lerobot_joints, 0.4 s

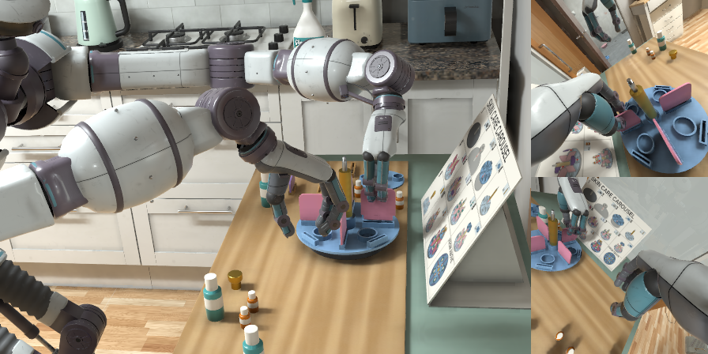R joints 134 61 -91 102 -99 64 -153, 802 -293 213, -1 0 -100, 95 30 -1, 38, tips 21 29 153, 34 87 155, 9 87 155. L joints 119 20 -78 54 115 -75 -62, 914 4 124, 0 -6 -100, 3 100 -6, 0, tips 22 -46 153, 34 -66 154, 9 -66 154. Torso joints 331. Base. Camera 963 -1377 821, -18 89 -42, 98 16 -8
{"right_j1.pos": 133.8, "right_j2.pos": 61.0, "right_j3.pos": -90.9, "right_j4.pos": 102.3, "right_j5.pos": -99.1, "right_j6.pos": 63.6, "right_j7.pos": -153.2, "right_grip.pos": 32, "right_thumb_x.pos": 21.5, "right_thumb_y.pos": 28.7, "right_thumb_z.pos": 153.0, "right_index_x.pos": 33.8, "right_index_y.pos": 86.6, "right_index_z.pos": 154.6, "right_middle_x.pos": 9.5, "right_middle_y.pos": 87.0, "right_middle_z.pos": 154.8, "left_j1.pos": 118.7, "left_j2.pos": 19.9, "left_j3.pos": -77.7, "left_j4.pos": 53.9, "left_j5.pos": 114.8, "left_j6.pos": -75.1, "left_j7.pos": -61.6, "left_grip.pos": 0, "left_thumb_x.pos": 21.7, "left_thumb_y.pos": -46.2, "left_thumb_z.pos": 152.8, "left_index_x.pos": 33.9, "left_index_y.pos": -65.5, "left_index_z.pos": 154.4, "left_middle_x.pos": 9.4, "left_middle_y.pos": -66.2, "left_middle_z.pos": 154.1, "t1.pos": 331.0, "forward.pos": 0.0, "left.pos": 0.0, "turn_left.pos": 0.0}

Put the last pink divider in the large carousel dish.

{"right_j1.pos": 133.8, "right_j2.pos": 61.0, "right_j3.pos": -90.9, "right_j4.pos": 102.3, "right_j5.pos": -99.1, "right_j6.pos": 63.5, "right_j7.pos": -153.2, "right_grip.pos": 32, "right_thumb_x.pos": 21.6, "right_thumb_y.pos": 28.5, "right_thumb_z.pos": 153.0, "right_index_x.pos": 33.8, "right_index_y.pos": 86.4, "right_index_z.pos": 154.8, "right_middle_x.pos": 9.5, "right_middle_y.pos": 87.1, "right_middle_z.pos": 154.8, "left_j1.pos": 118.1, "left_j2.pos": 19.8, "left_j3.pos": -77.7, "left_j4.pos": 53.8, "left_j5.pos": 114.4, "left_j6.pos": -74.8, "left_j7.pos": -61.8, "left_grip.pos": 0, "left_thumb_x.pos": 22.6, "left_thumb_y.pos": -56.8, "left_thumb_z.pos": 149.2, "left_index_x.pos": 32.3, "left_index_y.pos": -60.5, "left_index_z.pos": 152.2, "left_middle_x.pos": 8.6, "left_middle_y.pos": -60.5, "left_middle_z.pos": 151.4, "t1.pos": 330.9, "forward.pos": 0.0, "left.pos": 0.1, "turn_left.pos": 0.0}
